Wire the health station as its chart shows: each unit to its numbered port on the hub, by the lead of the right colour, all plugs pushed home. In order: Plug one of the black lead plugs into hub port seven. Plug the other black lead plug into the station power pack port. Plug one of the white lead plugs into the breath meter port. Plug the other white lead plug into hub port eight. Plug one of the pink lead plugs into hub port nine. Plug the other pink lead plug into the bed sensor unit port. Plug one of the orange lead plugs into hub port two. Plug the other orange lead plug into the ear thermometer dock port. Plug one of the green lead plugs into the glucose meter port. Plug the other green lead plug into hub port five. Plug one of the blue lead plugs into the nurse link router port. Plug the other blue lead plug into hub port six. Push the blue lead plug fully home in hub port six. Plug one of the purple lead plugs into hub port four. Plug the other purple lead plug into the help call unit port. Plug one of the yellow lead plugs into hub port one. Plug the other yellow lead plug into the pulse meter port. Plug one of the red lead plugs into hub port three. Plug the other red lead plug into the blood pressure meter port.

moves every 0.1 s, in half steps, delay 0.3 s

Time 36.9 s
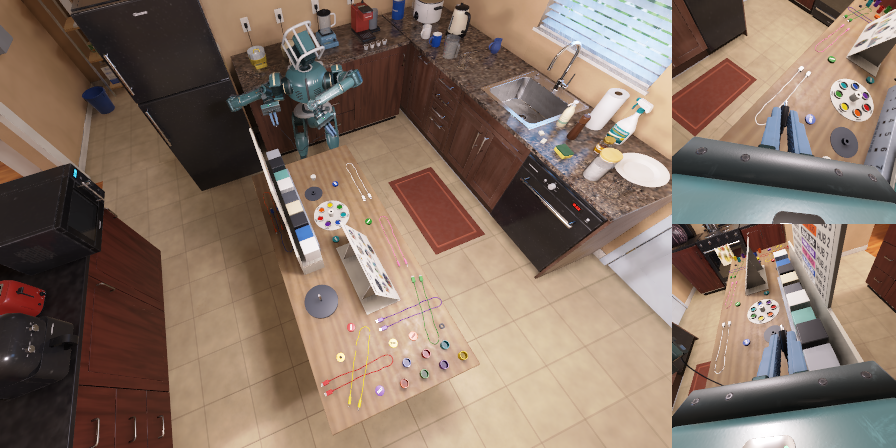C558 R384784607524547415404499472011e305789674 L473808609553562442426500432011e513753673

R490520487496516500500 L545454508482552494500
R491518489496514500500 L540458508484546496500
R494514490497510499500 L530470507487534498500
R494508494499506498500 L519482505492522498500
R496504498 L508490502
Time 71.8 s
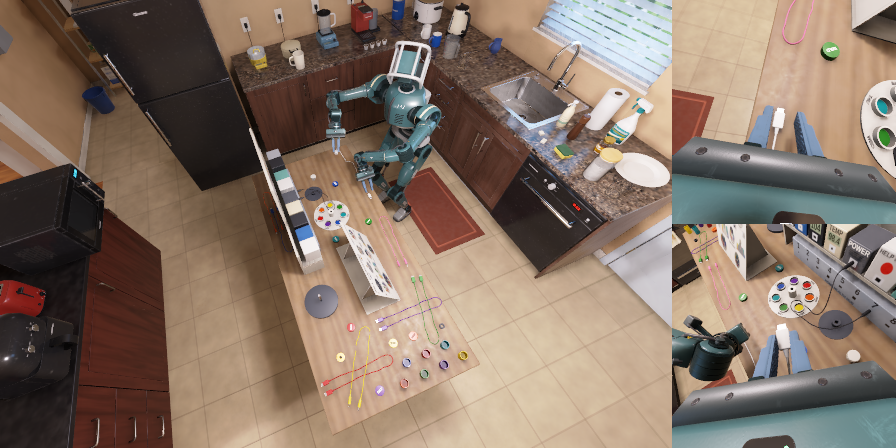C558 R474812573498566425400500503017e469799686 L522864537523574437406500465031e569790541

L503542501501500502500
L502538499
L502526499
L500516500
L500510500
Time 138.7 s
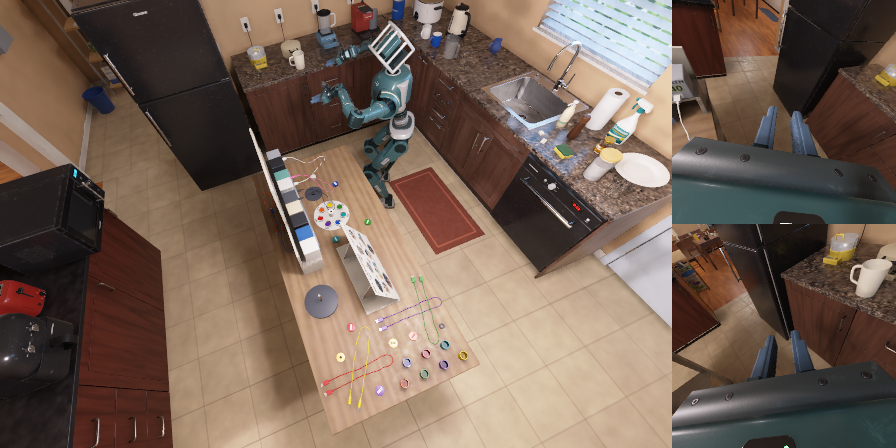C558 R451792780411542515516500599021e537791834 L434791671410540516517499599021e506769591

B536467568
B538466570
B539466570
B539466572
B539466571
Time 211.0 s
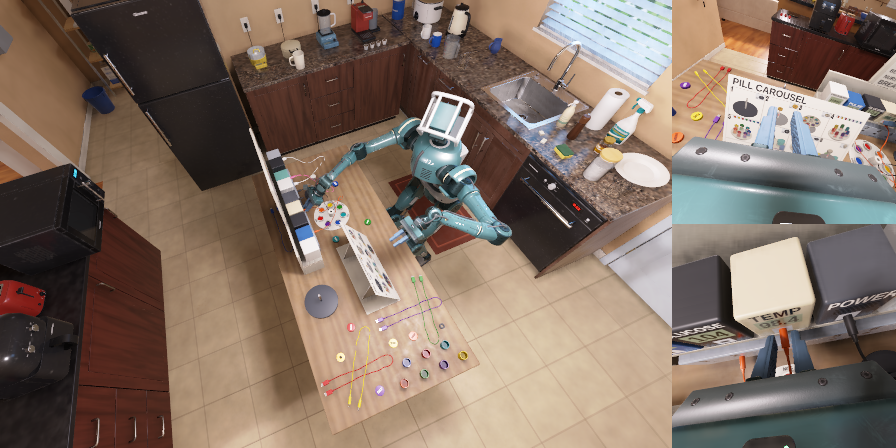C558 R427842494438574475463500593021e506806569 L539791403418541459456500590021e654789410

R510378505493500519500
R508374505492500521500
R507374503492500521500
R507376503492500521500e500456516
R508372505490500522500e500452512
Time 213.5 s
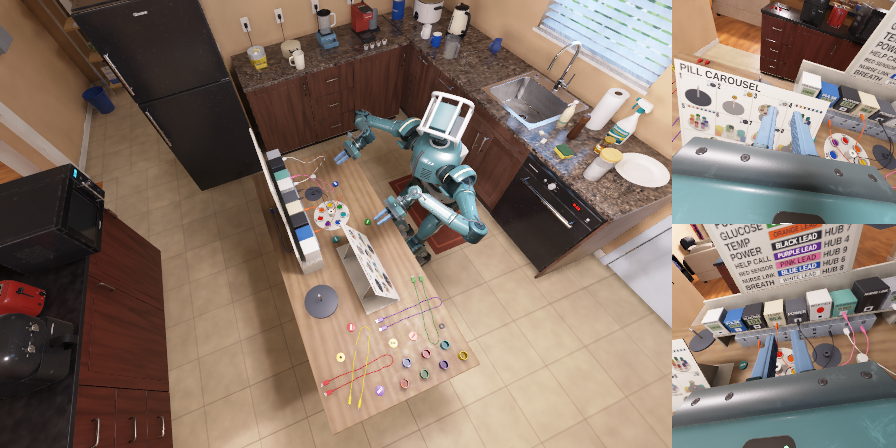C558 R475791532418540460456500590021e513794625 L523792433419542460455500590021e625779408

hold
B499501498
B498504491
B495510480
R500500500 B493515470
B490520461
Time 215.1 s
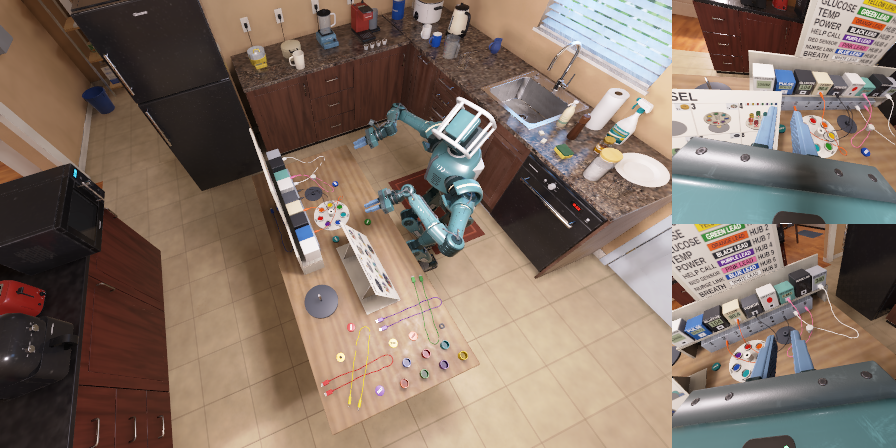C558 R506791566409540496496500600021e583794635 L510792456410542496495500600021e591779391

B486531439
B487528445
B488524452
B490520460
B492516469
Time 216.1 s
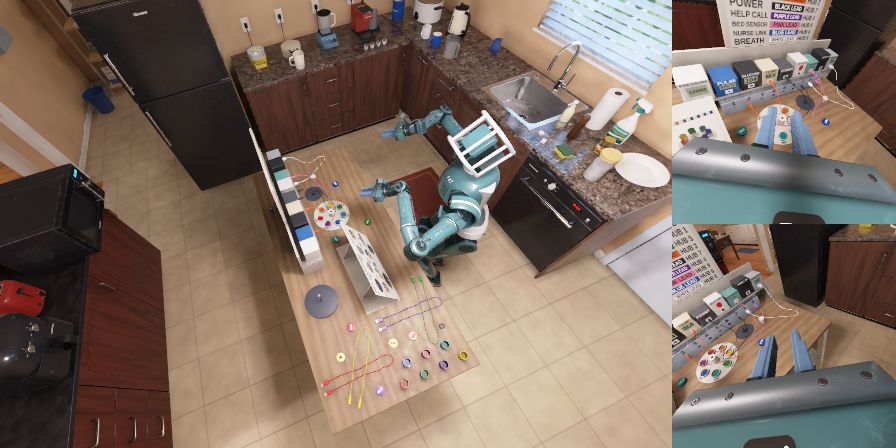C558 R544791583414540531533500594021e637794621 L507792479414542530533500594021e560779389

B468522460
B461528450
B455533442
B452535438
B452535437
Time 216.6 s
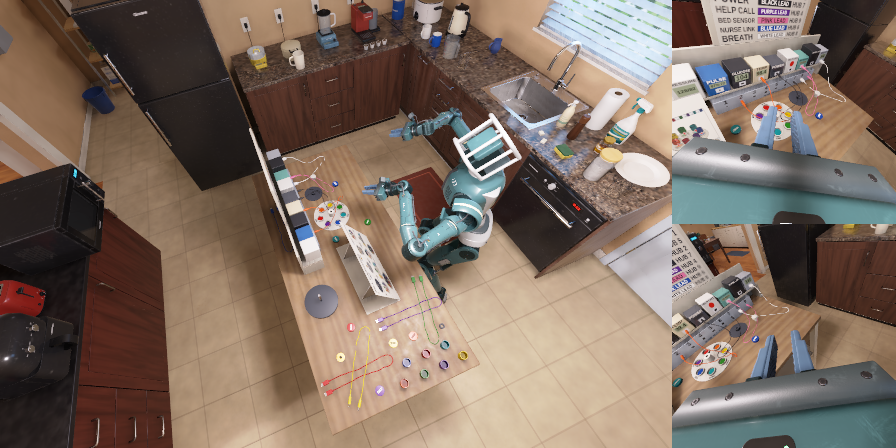C558 R561791583417541539542500591021e662794608 L514792483418542538542500591021e558779387

B454534440
B458531445
B465525455
B474518466
B484511479
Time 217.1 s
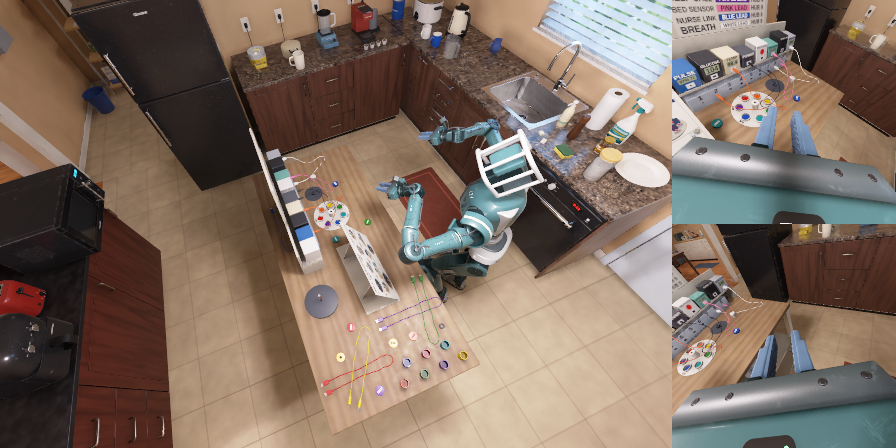C558 R603791573428540557562500578021e706794575 L534792487429542556562500579021e554779384

B494504492
B497503506
B492507518
B485513529
B479519539
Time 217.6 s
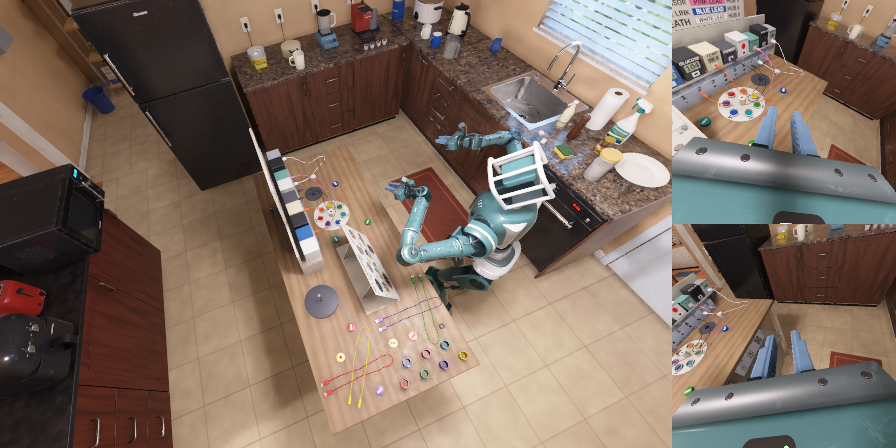C558 R617791566434540563569500572021e716794562 L541792487434542562569500573021e553779381

B474523548
B470526555
B466529563
B464531567
B462532570
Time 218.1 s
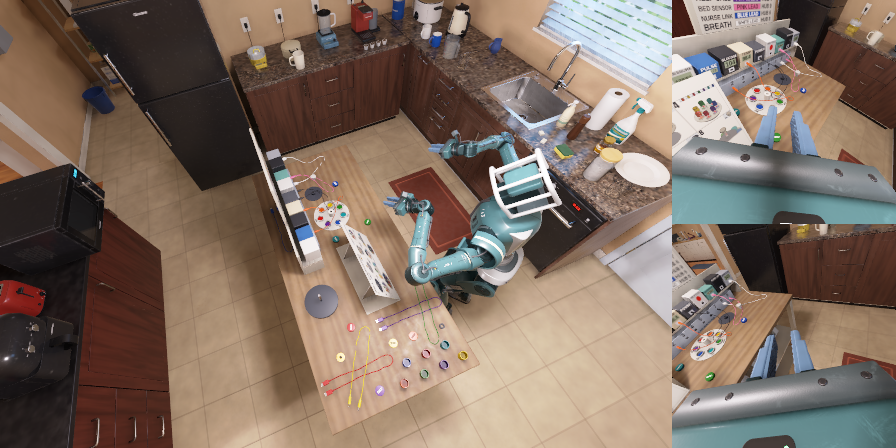C558 R601791543426541553558500581021e698794552 L536792454426543552558500582021e565779347

B461533572
B461533572
B463532570
B465530566
B469527559
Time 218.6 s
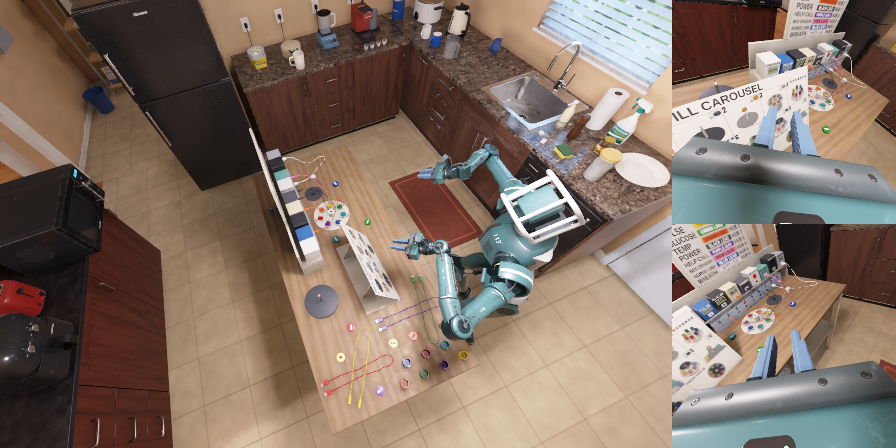C558 R580791493414541532535500594021e671794527 L542792390415542531534500594021e598779293

B472524552
B477520545
B482516535
B488511524
B493506513
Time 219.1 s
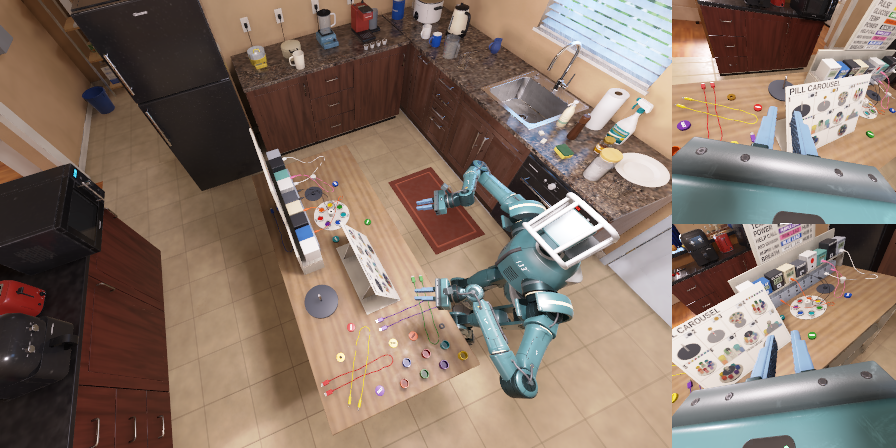C558 R573791446409541511512500599021e654794502 L560792337410542510511500599021e635779258

hold
hold
hold
hold
hold
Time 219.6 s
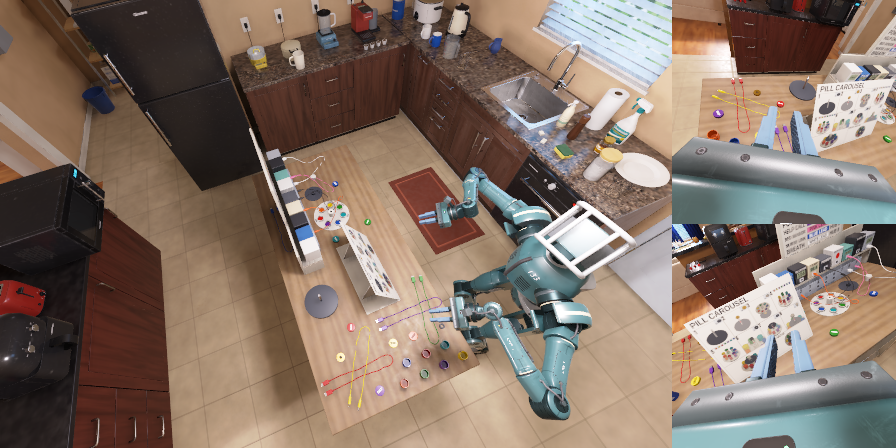C558 R573791434409540505505500600021e652794496 L567792324409542504505500600021e644779252

hold
hold
R499504498500502500510 L502508515501508497510
R501508497499506498500 L506520534500518496500
R500514496500512496500 L512538558499534491500
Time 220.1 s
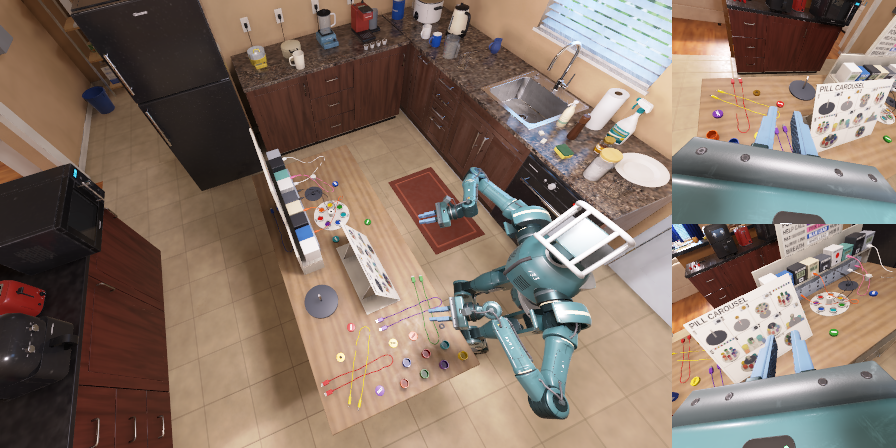C558 R573791434409541505505500600021e652794496 L567792324410542504505500600021e644779252

R499518491500514496500 L517552581497546488500
R500520488500516496500 L520560595496554486500
R501522490499518494500 L523564600493558485500e475504517
R499522491500520496500 L525564599492560486500
R499524491500520496500 L526562597492558486500
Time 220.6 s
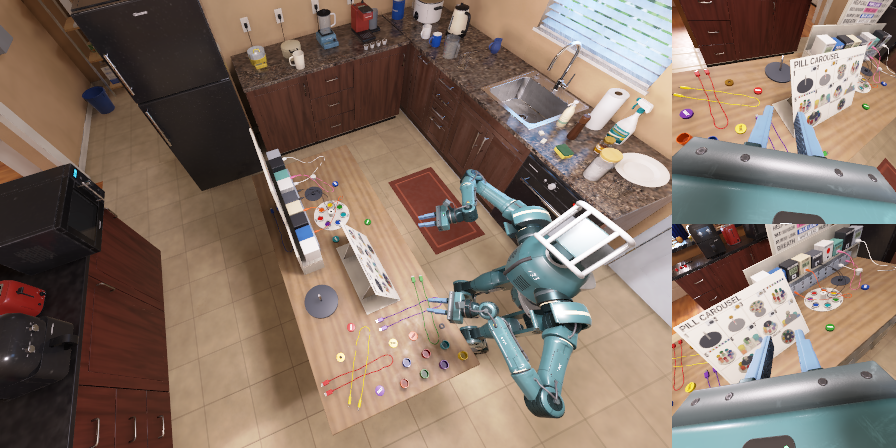C558 R573795432411544515516500599031e645795492 L571803342421551533538500592031e641782253

R501524490499518494500 L526564597490558487500
R501522490499518494500 L526564597488558488500
R501522490497520495500 L527564594488558491500
R501524490497518495500 L526564589487558494500e445514571
R501524490499518494500e476494472 L519568582486552497500
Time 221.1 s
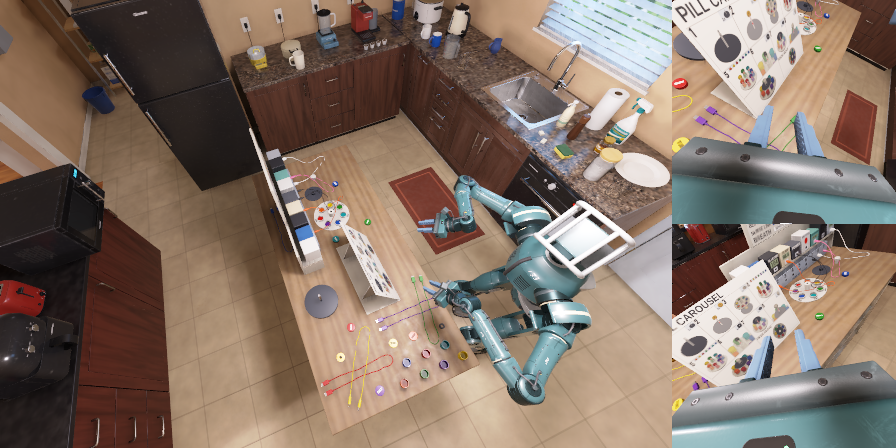C558 R573801429418548530534500594031e636796483 L577821369456564563582500558031e628784264

R502522492500518496500e478490476 L510576571487544498500
R501520490498516497500e481480476 L495588550490534499500
R501518490497514495500e486472481 L481594530495522499500
R502514492498514497500e489466486 L469598514
R501514495498512497500e491470485 L465598505498502501500
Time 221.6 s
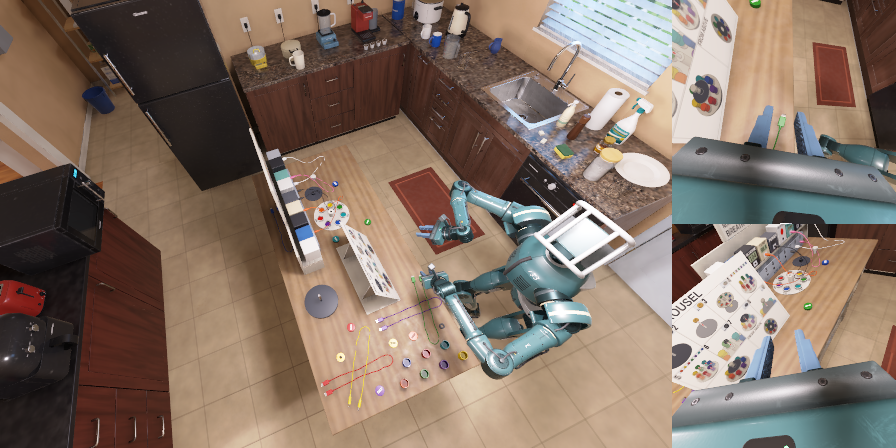C558 R574808427426553542550500587031e629795475 L581842390489574567599500516031e615793284

R500510496499508498500e495476491 L471574499
R501506497499506498500e496486493 L481546500
Re498494497 L491520501
L497506499
R500500500
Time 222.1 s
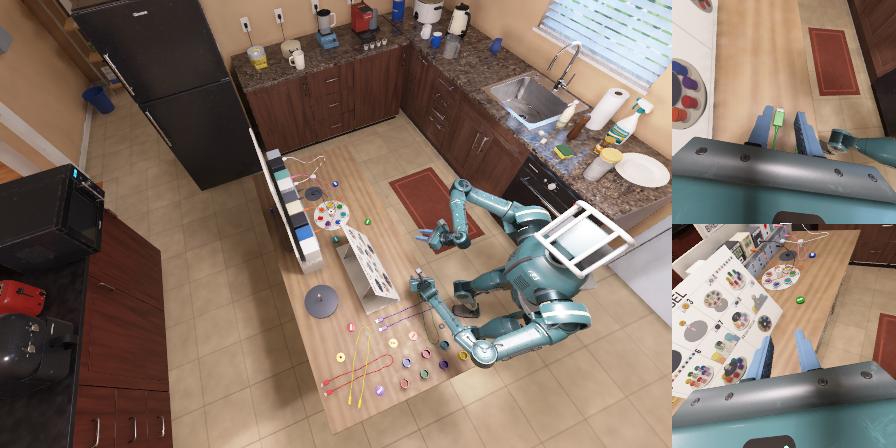C558 R574811425432555549558500581031e627788472 L574864392493574567599499511031e613806291

L499500498
L499502498
L498510501
L500524504
L501538506500502500500
L501544506
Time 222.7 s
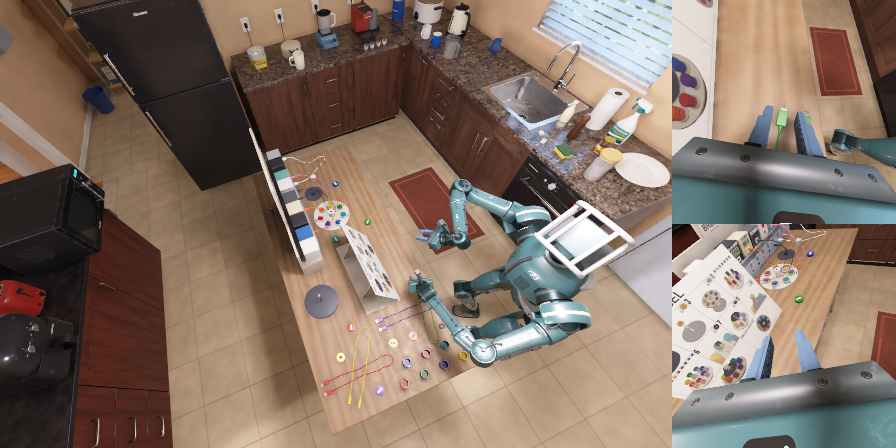C558 R574811425432555549558500581031e627787472 L573865392492574566599500511031e613807292

L500538504
L501528502
L500518500
L500512500
hold
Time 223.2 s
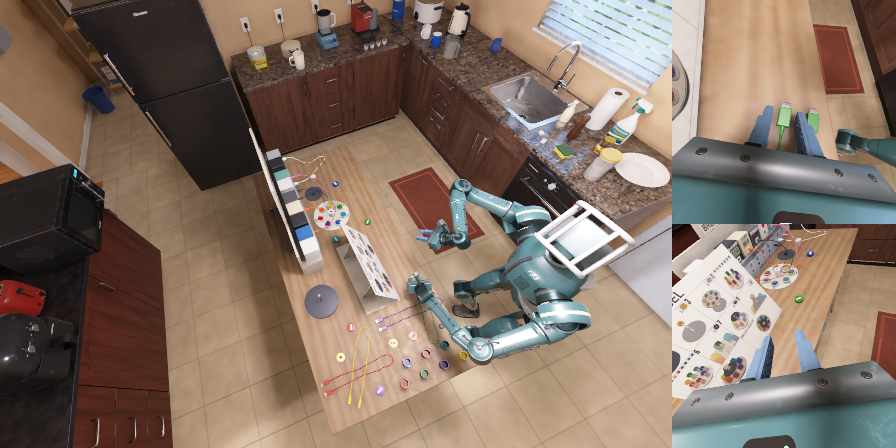C558 R574811425432555549558500581031e627787472 L573875393493574567599500510031e614813294

hold
L501502497500500500469
hold
hold
hold
hold
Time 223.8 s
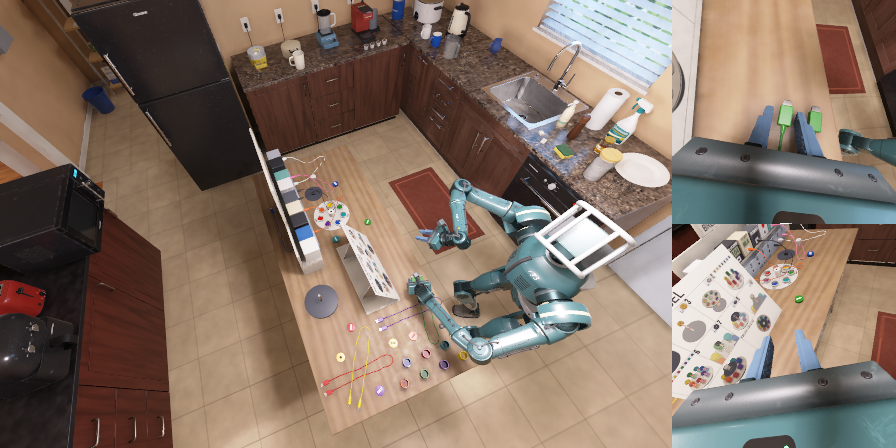C558 R574811425432555549558500581031e627787472 L573876393493574567599500511022e614814294

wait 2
L499474498e495478496
R499502498e503490501 L500444496e494460487
R501508495498504501500e496488493 L498418480500494500500e499452468
R501514490497508499500e491496485 L498406459504488500500e509446445
R501522486498512497500e487492478 L495406438507482500500
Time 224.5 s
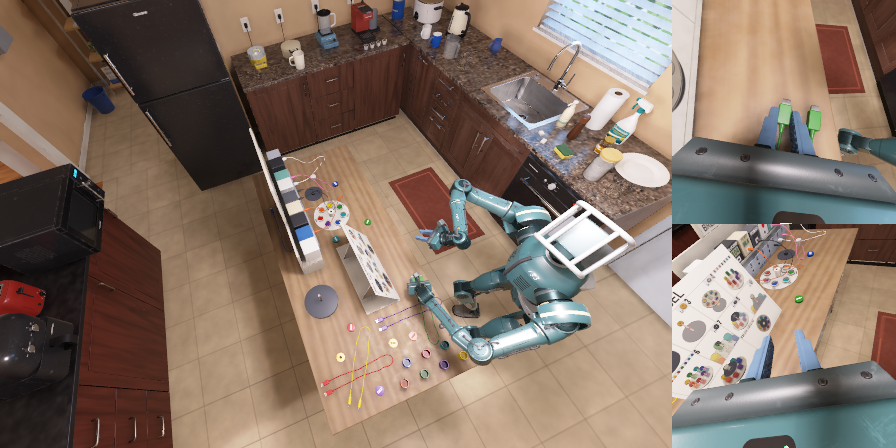C558 R574811425432555549558500581031e627786472 L573872393493574567599500511017e614810293

R501528483498514497500e484484470 L494412424507478500500
R502530480498516497500e482484462 L494412417505478501500
R502530480497516495500e483490464 L494414417505478501500
R502530480495516496500e484490463 L492416418507476500500
R501530478496516498500e484494463 L492414418508476502500
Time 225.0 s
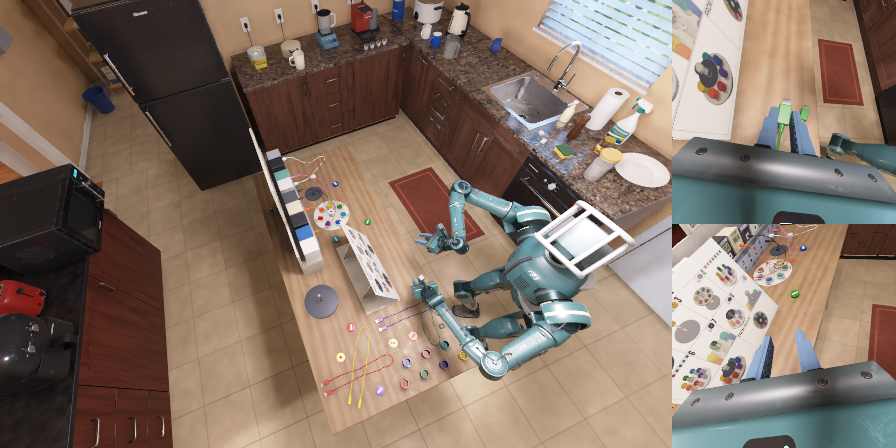C558 R574817422438558554566500575031e623783464 L572848377481571568597500526017e621795273

R501530478496516498500e485500464 L493414415507476503500
R502530480496514498500e488502468 L494416417505476501500
R502532480495514496500e489504470 L492414418507476503500
R502532480495516496500e489502467 L492416418505478504500
R501530478496516498500e490496460 L493416415505476504500
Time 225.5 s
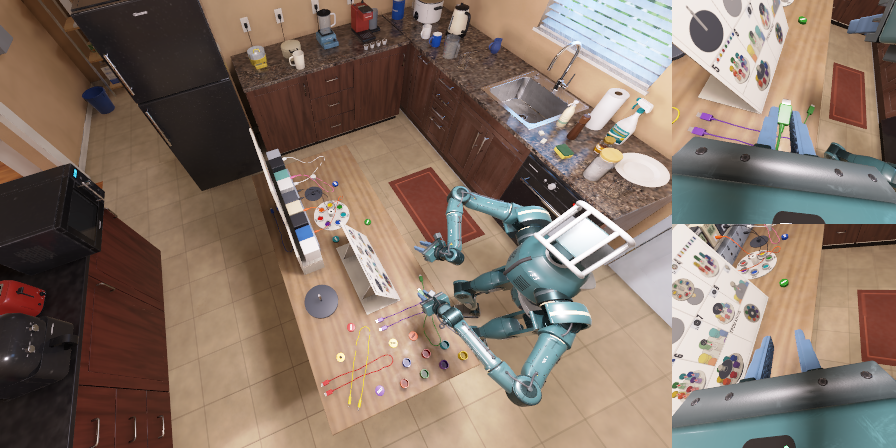C558 R574825416449561561577500564031e619782454 L570824354464566566588500548017e637787256

R501528478496516498500e492494463 L493416415505476504500
R502528480496514498500e493496465 L493414415505476504500
R500530481496514498500e493494462 L493416415505476504500
R501532478496516498500e494496459 L493416415505476504500
R502536473493518497500e495500456 L494424424505478504500
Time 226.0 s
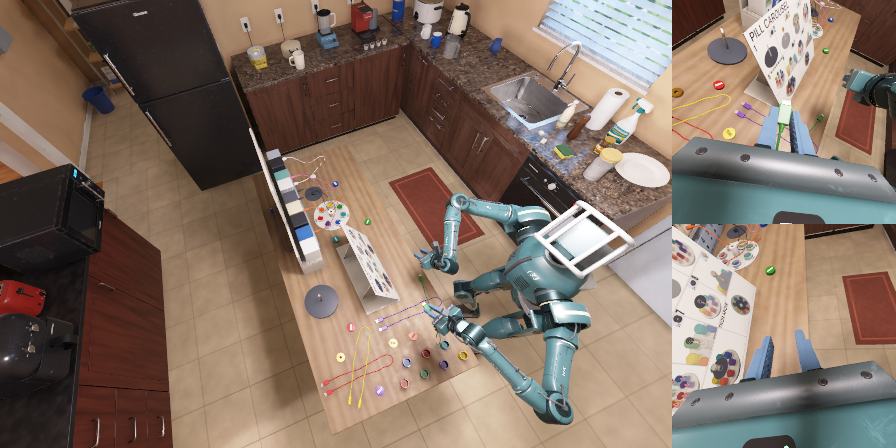C558 R575834410461565565586500551031e616782444 L569800330447561559575500567017e652783246

R502550464492526498500e494506440 L495442442502484503500
R503566454489534497500e494514421 L496462463501490502500
R512580446489538497500e497538422 L498482480501494502500
R523586449490534499500 L499496494
R534574468493522500500
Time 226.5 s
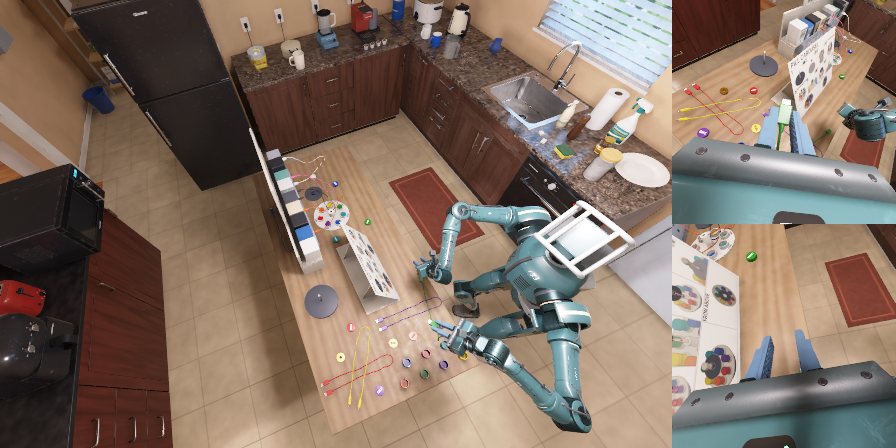C558 R575846402476570568595500533031e615783428 L568781311435557550560500580017e659781244

R541552487
R528528497
hold
hold
R500500500
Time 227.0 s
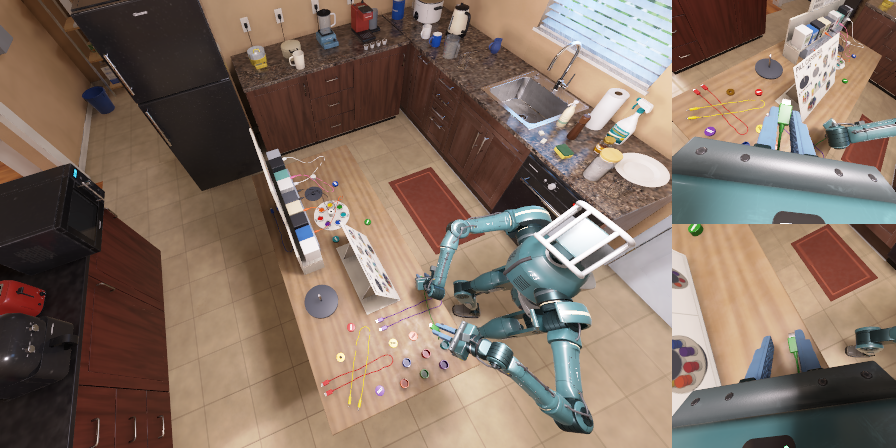C558 R583864393492574567599500512031e615795420 L567779309433557549559500581017e659781243

hold
hold
hold
hold
hold
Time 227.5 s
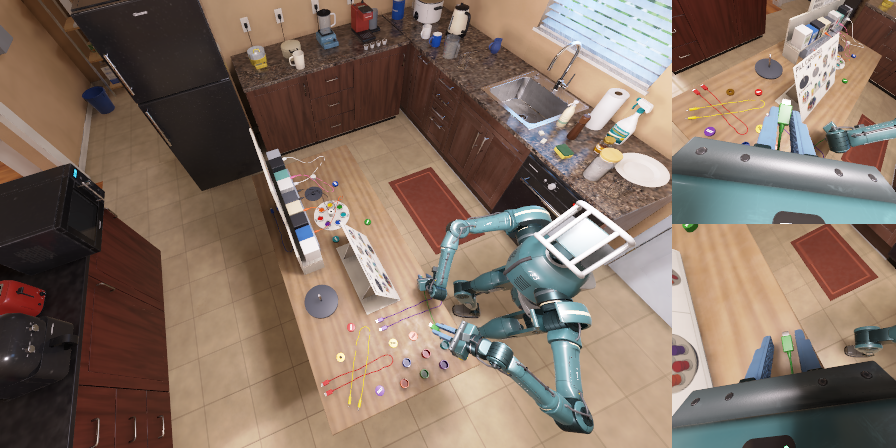C558 R584865393491574567599501512031e615795420 L567779309433557549559500581017e659781243

hold
hold
R499520503499500498500
R499540505
R499546505
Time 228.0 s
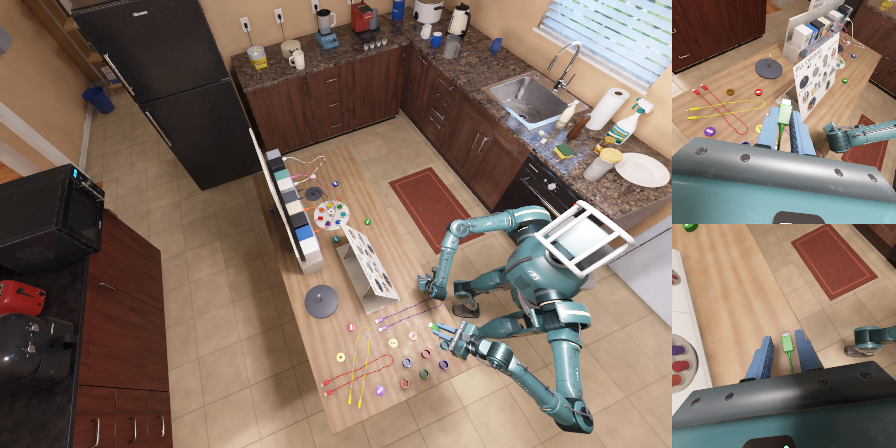C558 R584865393491574567599501512031e615795420 L567779309433557549559500581017e659781243

R498542501
R500530500
R500518500
Re501498497
R500502500
